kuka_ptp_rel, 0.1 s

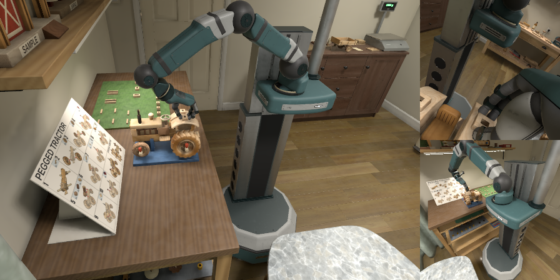R joints 75 50 72 101 -159, 152 -455 1043, -24 7 -97, 4 100 6, 16, tips 15 29 124, 23 59 125, 6 61 125. Torso joints 716. Base. Camera 1004 -541 1560, -79 17 -59, 18 98 4

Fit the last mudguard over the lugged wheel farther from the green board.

PTP_REL {A1 0.07, A2 0.11, A3 0.17, A4 -0.29, A5 -0.06}
GRIP(1.7)
